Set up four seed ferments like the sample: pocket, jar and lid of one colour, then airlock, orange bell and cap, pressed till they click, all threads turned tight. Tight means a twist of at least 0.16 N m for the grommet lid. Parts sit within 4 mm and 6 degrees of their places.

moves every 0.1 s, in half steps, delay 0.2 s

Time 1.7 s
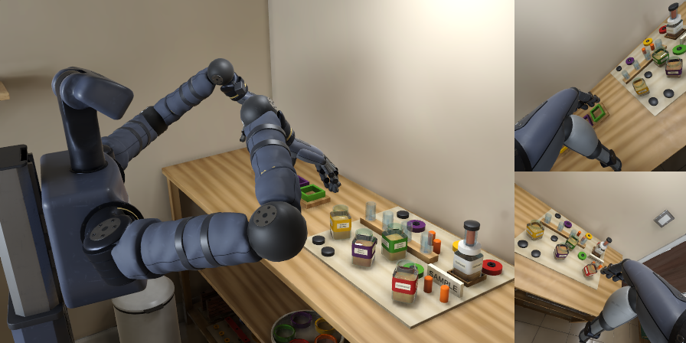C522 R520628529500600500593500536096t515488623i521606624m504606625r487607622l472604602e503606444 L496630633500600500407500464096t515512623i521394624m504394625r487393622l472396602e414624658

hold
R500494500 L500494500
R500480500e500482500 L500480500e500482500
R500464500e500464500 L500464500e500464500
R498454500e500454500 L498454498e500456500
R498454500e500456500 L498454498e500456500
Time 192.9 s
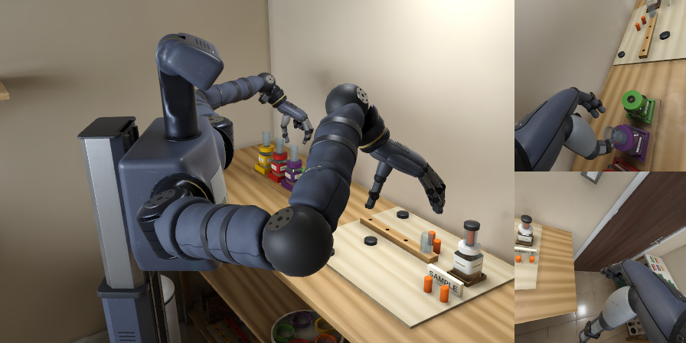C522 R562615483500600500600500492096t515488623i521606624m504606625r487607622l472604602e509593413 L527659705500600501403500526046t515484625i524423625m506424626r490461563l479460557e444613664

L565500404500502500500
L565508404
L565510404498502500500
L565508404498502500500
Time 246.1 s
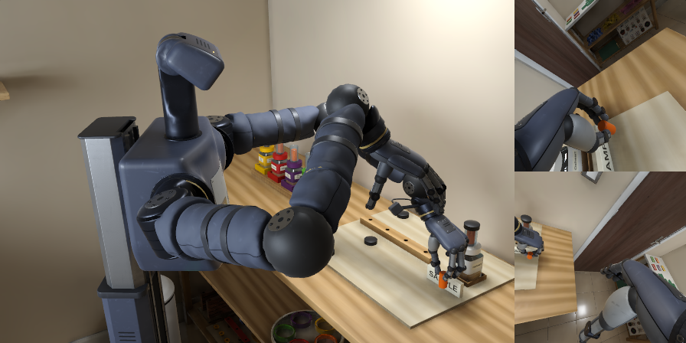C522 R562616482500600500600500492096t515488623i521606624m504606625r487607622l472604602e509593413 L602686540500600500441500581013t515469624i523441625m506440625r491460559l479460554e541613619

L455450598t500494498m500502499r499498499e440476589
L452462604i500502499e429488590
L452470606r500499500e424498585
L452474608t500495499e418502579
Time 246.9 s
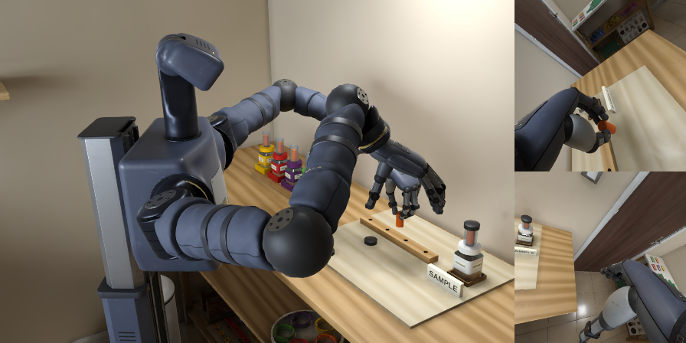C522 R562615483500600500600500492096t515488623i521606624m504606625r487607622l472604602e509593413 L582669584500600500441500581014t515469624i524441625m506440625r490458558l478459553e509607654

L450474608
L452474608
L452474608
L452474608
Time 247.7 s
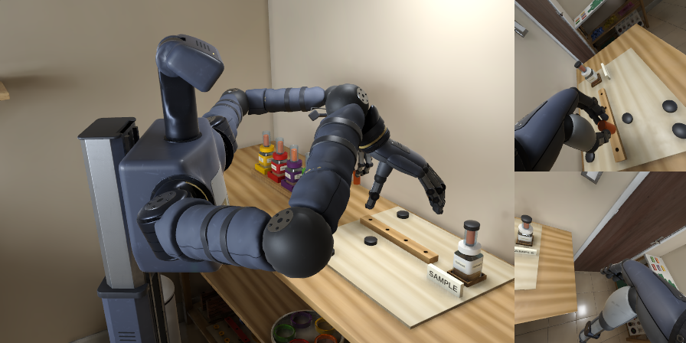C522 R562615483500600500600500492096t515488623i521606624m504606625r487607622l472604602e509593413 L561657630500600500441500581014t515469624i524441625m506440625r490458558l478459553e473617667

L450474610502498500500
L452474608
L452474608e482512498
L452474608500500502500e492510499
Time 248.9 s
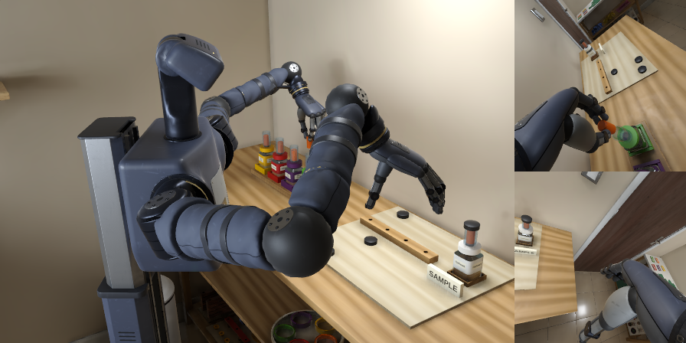C522 R562615483500600500600500492096t515488623i521606624m504606625r487607622l472604602e509593413 L535655688500600499441501580014t515469624i524441625m506440625r490458558l478459553e461621666

hold
hold
L500500500
L498504500
L498508500
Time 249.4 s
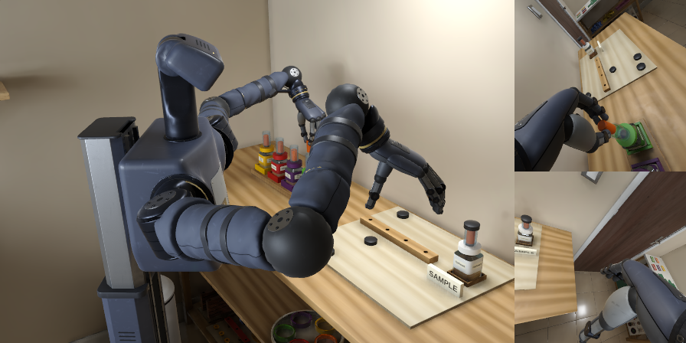C522 R562615483500600500600500492096t515488623i521606624m504606625r487607622l472604602e509593413 L535657688500600500441500580014t515469624i524441625m506440625r490458558l478459553e460621666

L498512500
L498512500
L500510500
L500510500
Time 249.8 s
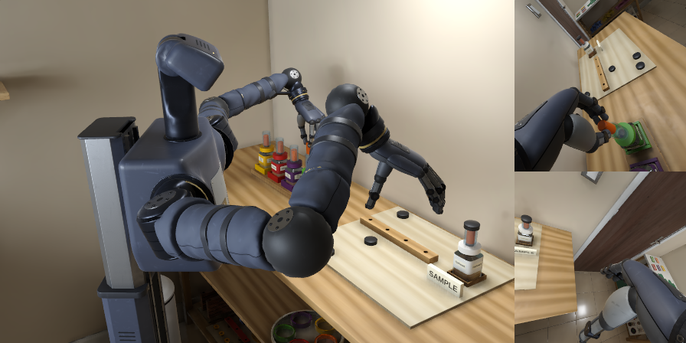C522 R562615483500600500600500492096t515488623i521606624m504606625r487607622l472604602e509593413 L534659688500600500441500580014t515469624i524441625m506440625r490458558l478459553e460622666

L500512500
L500512500
L500510500
L500510500
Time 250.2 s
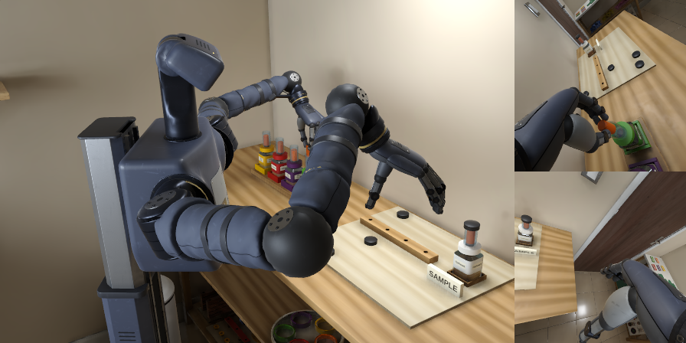C522 R562615483500600500600500492096t515488623i521606624m504606625r487607622l472604602e509593413 L534661688500600500441500580014t515469624i524441625m506440625r490458558l478459553e460622666

L498512500
L498512500
L500510500
L500508500
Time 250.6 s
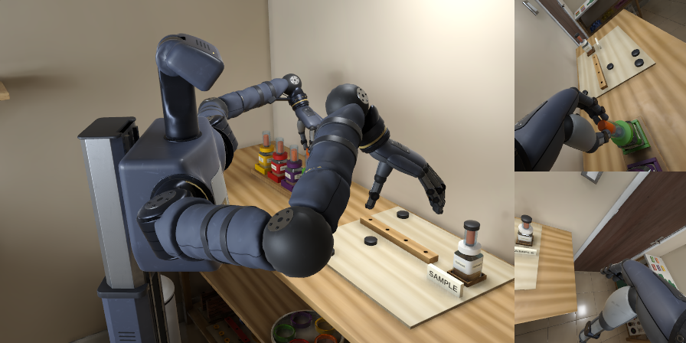C522 R562615483500600500600500492096t515488623i521606624m504606625r487607622l472604602e509593413 L534664688500600500441500580014t515469624i524441625m506440625r490458558l478459553e459622666

hold
hold
hold
Lt500497499i500501500m500502499
L500500500500502500500t500501500i500501500m500501500
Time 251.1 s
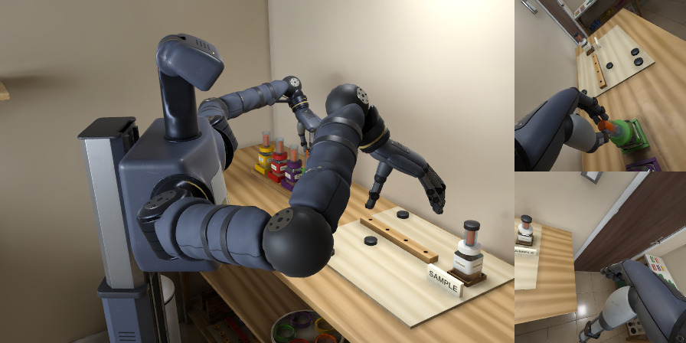C522 R562615483500600500600500492096t515488623i521606624m504606625r487607622l472604602e509593413 L534665688500600500441500580014t515469624i524441625m506440625r490458558l478459553e459622666

Lt500502500i500498500m500498500
Lt500503500i500497500m500497500
L500496500t500503500i500495500m500495500
L500488500500498500500t500507500i500491500m500491500r500500502l500500501
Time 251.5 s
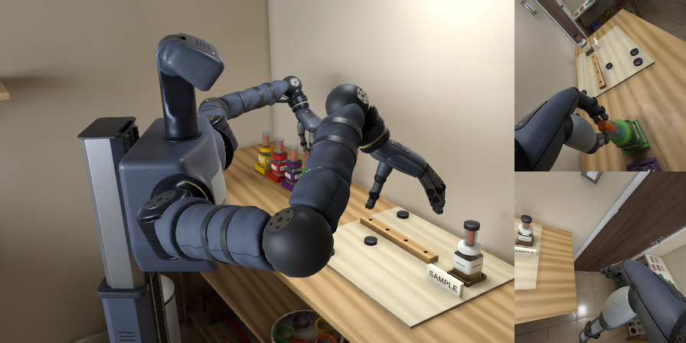C522 R562615483500600500600500492096t515488623i521606624m504606625r487607622l472604602e509593413 L534665688500600500441500581017t515471624i524440625m506439625r490458558l478459553e459622666

L500472498t500514500i500484500m500484500r500502503l500501504
L505460488i500485500m500486500r500502504
L520470458r500502504l501501504
L537490427e494510497
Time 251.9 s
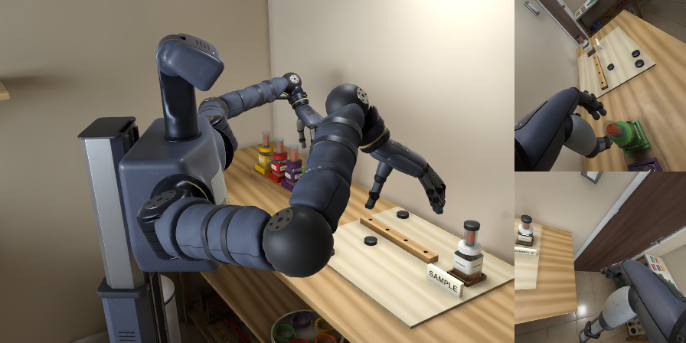C522 R562615483500600500600500492096t515488623i521606624m504606625r487607622l472604602e509593413 L535660687500600500441500580045t515483624i524424625m507423625r490460561l478460556e459622666

L545512410500498500500r500500502
L549526402r500500502l500500501
L547534400
L550534398r500499501
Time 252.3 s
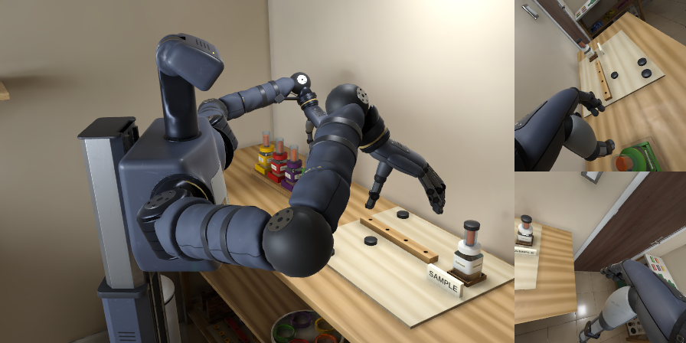C522 R562615483500600500600500492096t515488623i521606624m504606625r487607622l472604602e509593413 L544661669500600500440499580051t515486624i524420625m507420625r490460565l479461559e459623666

L550536398r500499501
L550536398500498500500
L549534400
L549536400
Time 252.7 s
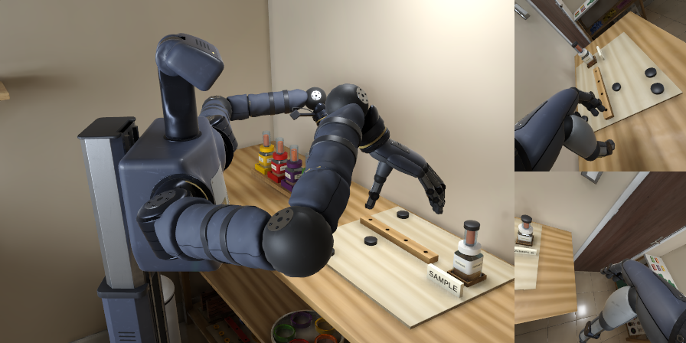C522 R562615483500600500600500492096t515488623i521606624m504606625r487607622l472604602e509593413 L554669647499600501440499580051t515486624i524420625m507420625r490460566l478461559e464620667

L549538400498498498500
L549542400
L545550406
L542562414
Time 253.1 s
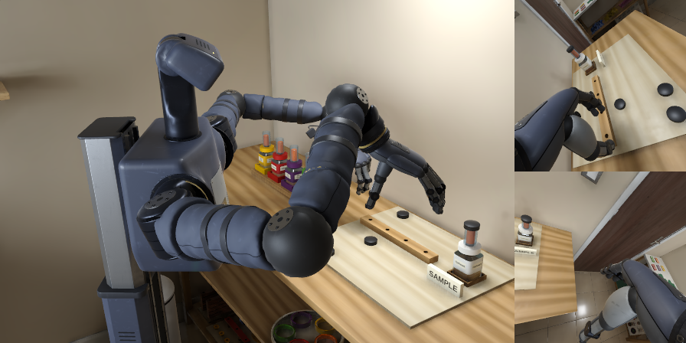C522 R562615483500600500600500492096t515488623i521606624m504606625r487607622l472604602e509593413 L565677626500600500439500579051t515486624i524420625m507420625r490460566l478461559e477616666

Re500500500 L535576431e576488481
L525586450500498500500
L514576475
L505560492
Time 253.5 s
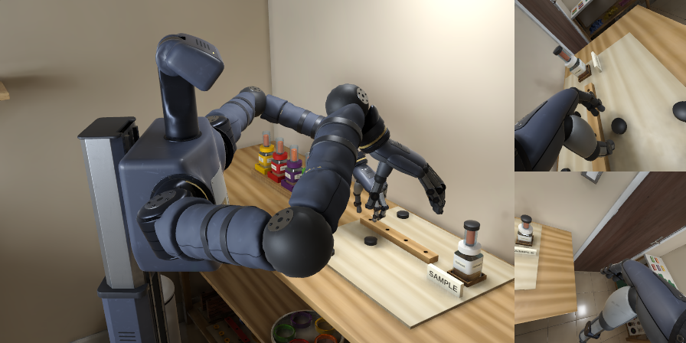C522 R562615483500600500600500492096t515488623i521606624m504606625r487607622l472604602e509593413 L572692610499600500438500579051t515486624i524420625m507420625r490460566l478461559e493614662

L500532500
L500510500500500498500
hold
hold
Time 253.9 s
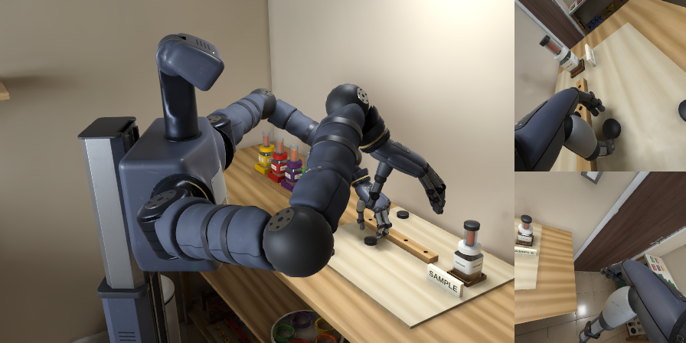C522 R562615483500600500600500492096t515488623i521606624m504606625r487607622l472604602e509593413 L572700609500600500438500578051t515486624i524420625m507420625r490460566l478461559e497616661

L500510500t500496500i500504500m500504500
L498522500t500495500i500505500m500505500
L498528500t500495500i500505500m500505500
L500526500t500496500i500505500m500505500
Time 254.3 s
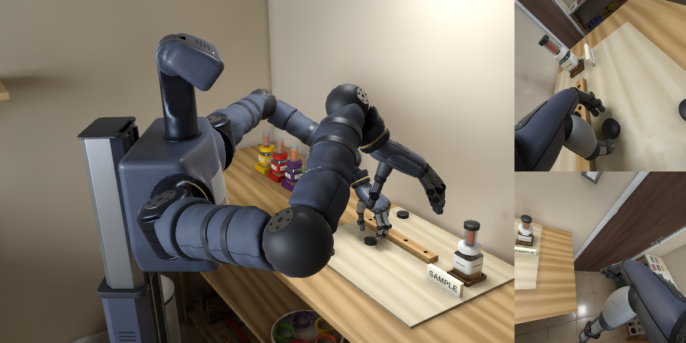C522 R562615483500600500600500492096t515488623i521606624m504606625r487607622l472604602e509593413 L572702609500600500438500579045t515484624i524423625m506423625r490460566l478461559e498616661

L502520500t500496500i500505500m500505500
L500512500t500496500i500505500m500505500
L500504500t500496500i500505500m500505500
Lt500501500i500505500m499500500
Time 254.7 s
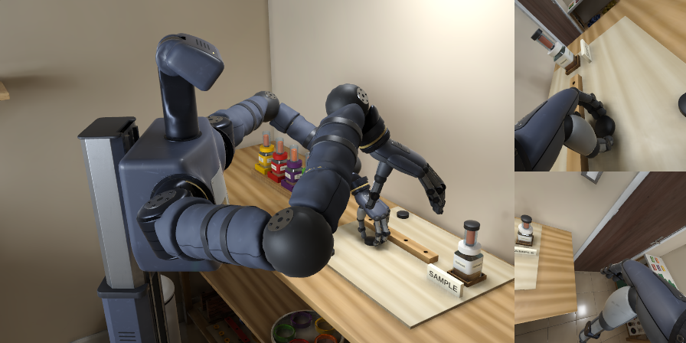C522 R562615483500600500600500492096t515488623i521606624m504606625r487607622l472604602e509593413 L572707609500600500438500579035t515479624i524429625m506429625r490460566l478461559e499618660

Lt500494499i499502500m500502499
Lt501481496i499506498m500507497r500500497l501500498
Lt503471491i498511496m500512495
Lt503471491i498513496m499513495r500500497l501500497
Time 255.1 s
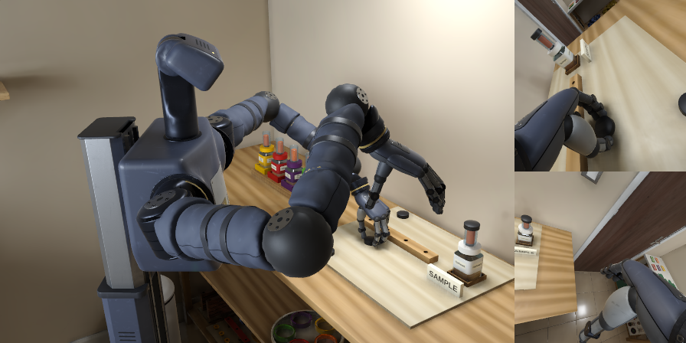C522 R562615483500600500600500492096t515488623i521606624m504606625r487607622l472604602e509593413 L572707609500600500438500579032t515478624i524431625m506431625r490460565l479461559e499618660

L500496500t503471491i498515496m499515495r500500497
L498478500500496500500t502472491r500500497l501500498
L498452502500492500500r500500497l500500498
L495422508500484500500r500500497l500500498
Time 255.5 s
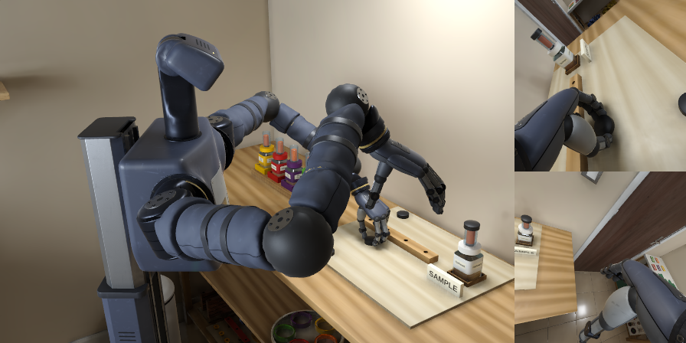C522 R562615483500600500600500492096t515488623i521606624m504606625r487607622l472604602e509593413 L572705609500600500437500578030t515476624i524431625m505432625r490460561l479461556e498617660

L490400517500478500500
L481392534500474500500r500499497l500499498
L473396552500472500500
L466406567500470500500
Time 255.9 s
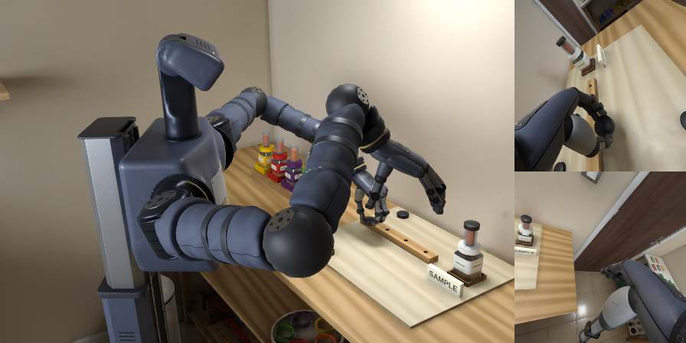C522 R562615483500600500600500492096t515488623i521606624m504606625r487607622l472604602e509593413 L570685613500600500426500568030t515477624i524431625m505432625r490460558l479460553e486615664

L459418579500470502500m500513495r499499499l500499499
L454432588500470502500
L451444594500472502500
L447454600500472500500r500498499l500499499
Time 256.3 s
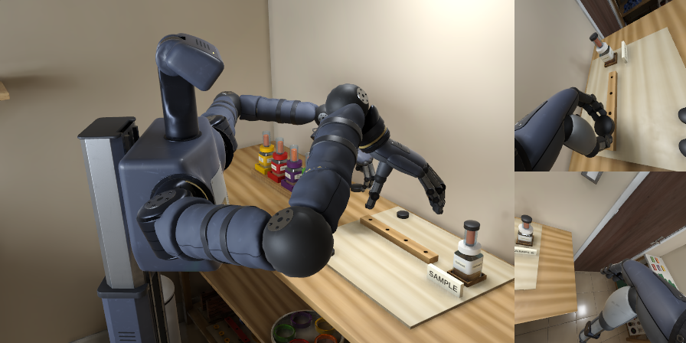C522 R562615483500600500600500492096t515488623i521606624m504606625r487607622l472604602e509593413 L563669627500600500414500552030t515477624i524431625m505432625r490459557l478459552e471618667

L446464603500472500500e427532489
L444472605500472502500e439532486
L444476607500470502500
L446482607502470500500
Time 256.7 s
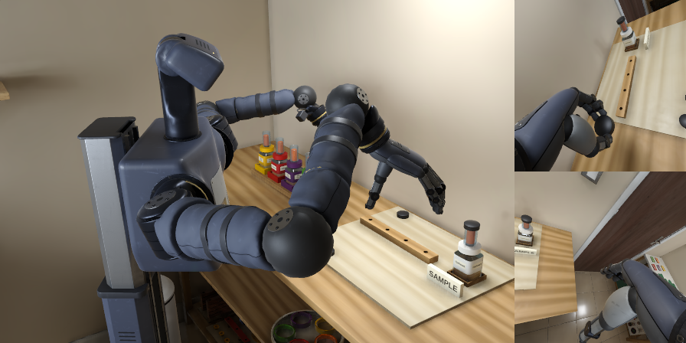C522 R562615483500600500600500492096t515488623i521606624m504606625r487607622l472604602e509593413 L550659652500600499404501529030t515477624i524431625m505432625r490457556l478458551e450626665

L444488607502472500500
L444490607500472502500e465516487
L444490609500470502500e475514490
L444492609502470500500e481506492
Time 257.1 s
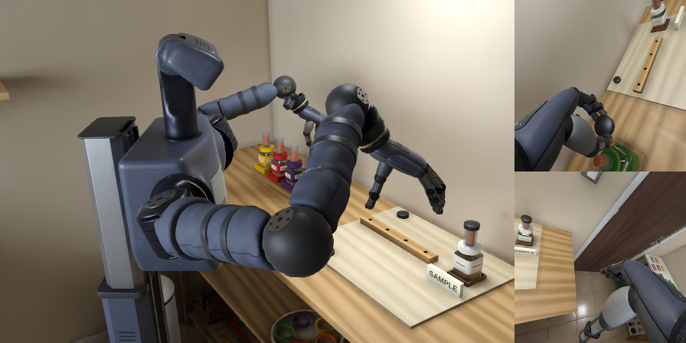C522 R562615483500600500600500492096t515488623i521606624m504606625r487607622l472604602e509593413 L538656676500600499400500508030t515477624i524431625m505432625r490457556l478458551e441629662

L444492607502472500500e484500495
L444492607502472500500e492498497
L444492607500470500500e502496502
L444490607500470500500e506490505
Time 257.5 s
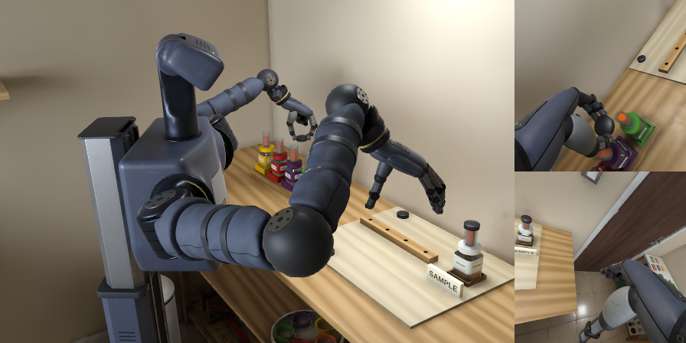C522 R562615483500600500600500492096t515488623i521606624m504606625r487607622l472604602e509593413 L526654699500600500401500486030t515477624i524431625m505432625r490457556l478458551e437630660

L444492607502470502500e511488507
L446492607502472502500
L446492607502472500500
L446492609502470500500
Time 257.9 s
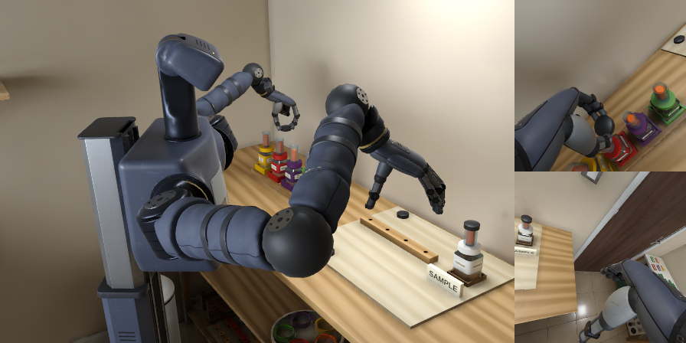C522 R562615483500600500600500492096t515488623i521606624m504606625r487607622l472604602e509593413 L514652723500600499407500464030t515477624i524431625m505432625r490457556l478458551e440628662

L446498607502470500500
L451520596502472500500
L461542579502474500500
L477550548504482502500
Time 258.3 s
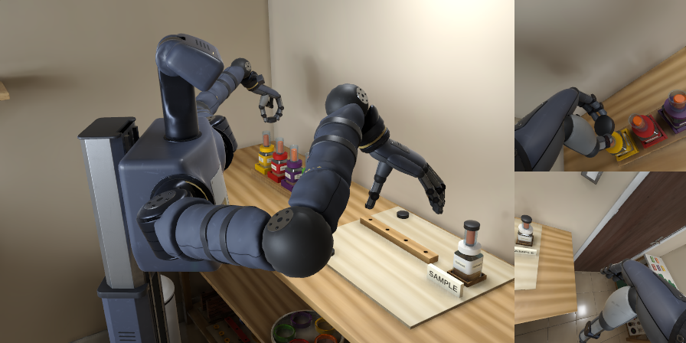C522 R562615483500600500600500492096t515488623i521606624m504606625r487607622l472604602e509593413 L502653745501600499417500445030t515477624i524431625m505432625r490457556l478458551e449622665

L494546520504490502500
L500530504
L500512500
Lt501471490
